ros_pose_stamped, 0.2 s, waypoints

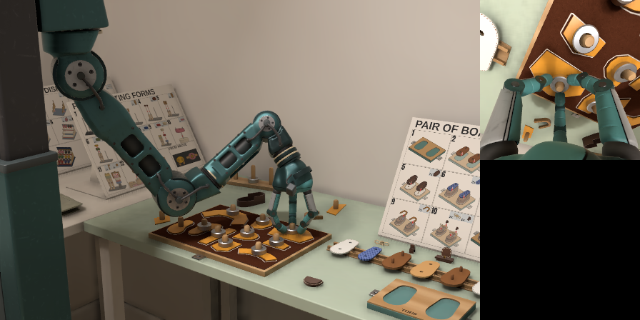R 437 -291 794, 0 0 -100, -5 100 0, 28, tips 0 -23 152, 19 11 151, -19 11 151. Base. Camera -736 -1102 1349, 74 61 -27, 63 -77 -1
pose: {position: {x: 0.4368, y: -0.2912, z: 0.7942}, orientation: {x: 0.027, y: -1.000, z: -0.001, w: 0.000}}
gripper: {position: 0.0280}
thumb: {thumb_x: 0.0000, thumb_y: -0.0232, thumb_z: 0.1520}
index: {index_x: 0.0191, index_y: 0.0110, index_z: 0.1512}
middle: {middle_x: -0.0187, middle_y: 0.0108, middle_z: 0.1509}
base: {forward: 0.0000, left: 0.0000, turn_left: 0.000}

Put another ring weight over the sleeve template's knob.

pose: {position: {x: 0.4368, y: -0.2913, z: 0.7948}, orientation: {x: 0.026, y: -1.000, z: 0.000, w: -0.001}}
gripper: {position: 0.0132}
thumb: {thumb_x: 0.0000, thumb_y: -0.0187, thumb_z: 0.1500}
index: {index_x: 0.0136, index_y: 0.0070, index_z: 0.1486}
middle: {middle_x: -0.0132, middle_y: 0.0068, middle_z: 0.1483}
base: {forward: -0.0001, left: 0.0000, turn_left: 0.000}
